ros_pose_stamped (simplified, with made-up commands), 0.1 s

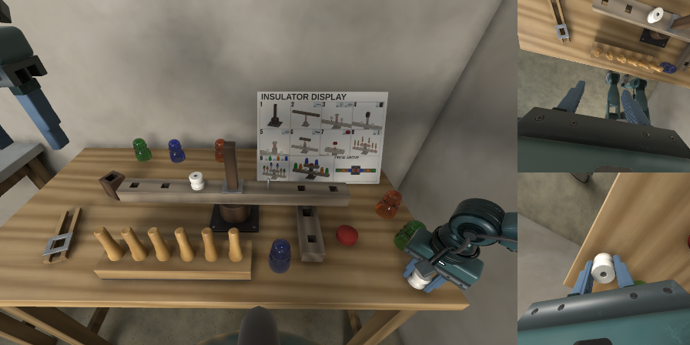R 349 -361 22, 0 0 -100, 73 68 1, 35. L 367 300 378, 0 -1 -100, 0 -100 1, 66. Base. Head 0 40. Camera 115 0 533, 76 0 -64, 0 -100 0
right_pose: {position: {x: 0.3493, y: -0.3609, z: 0.0216}, orientation: {x: 0.397, y: 0.918, z: 0.003, w: 0.001}}
right_gripper: {position: 0.0346}
left_pose: {position: {x: 0.3669, y: 0.3005, z: 0.3782}, orientation: {x: 1.000, y: -0.002, z: -0.002, w: 0.003}}
left_gripper: {position: 0.0662}
base: {forward: 0.0000, left: 0.0000, turn_left: 0.000}
head: {pan: 0.000, tilt: 0.700}

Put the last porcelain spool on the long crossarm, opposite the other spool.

right_pose: {position: {x: 0.3613, y: -0.3419, z: 0.0556}, orientation: {x: 0.385, y: 0.923, z: 0.003, w: 0.001}}
right_gripper: {position: 0.0308}
left_pose: {position: {x: 0.3666, y: 0.3004, z: 0.3783}, orientation: {x: 1.000, y: -0.002, z: -0.001, w: 0.003}}
base: {forward: 0.0003, left: 0.0002, turn_left: 0.000}
head: {pan: 0.003, tilt: 0.702}
